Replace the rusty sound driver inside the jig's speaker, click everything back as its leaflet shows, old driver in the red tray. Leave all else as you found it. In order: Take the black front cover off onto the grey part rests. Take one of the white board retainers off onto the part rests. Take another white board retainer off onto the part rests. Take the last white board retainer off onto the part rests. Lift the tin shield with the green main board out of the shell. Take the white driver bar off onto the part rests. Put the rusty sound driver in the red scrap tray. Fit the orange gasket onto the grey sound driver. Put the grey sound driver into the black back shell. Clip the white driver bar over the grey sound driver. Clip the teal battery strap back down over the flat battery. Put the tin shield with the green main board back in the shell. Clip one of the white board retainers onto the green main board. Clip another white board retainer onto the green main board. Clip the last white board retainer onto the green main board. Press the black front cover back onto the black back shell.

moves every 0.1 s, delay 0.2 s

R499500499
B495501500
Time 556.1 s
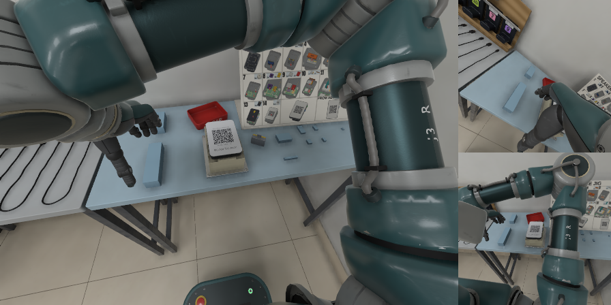C550 R456564302500600500482501598096t515488623i521606624m504606625r487607622l472604602e535509312

B482504500
B466508499
B453512498
B451512498
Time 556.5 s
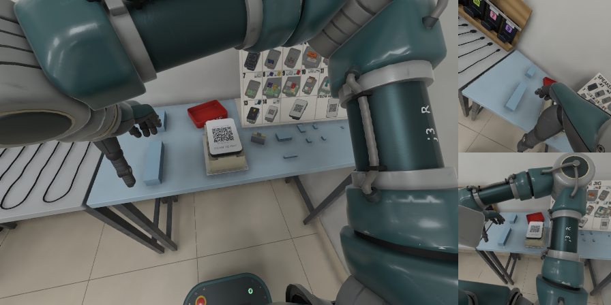C550 R456565301500600499482501598096t515488623i521606624m504606625r487607622l472604602e535509312

B458510499
B474506500
hold
R500501503
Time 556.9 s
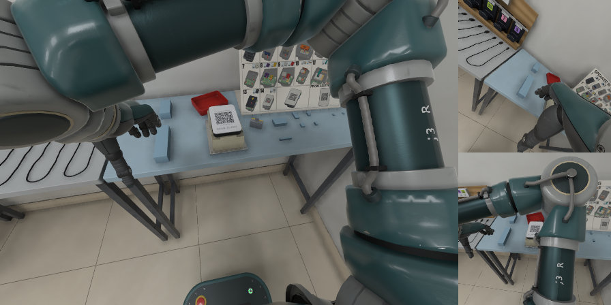C550 R456564302500600500482500598096t515488623i521606624m504606625r487607622l472604602e535509315

hold
hold
hold
hold
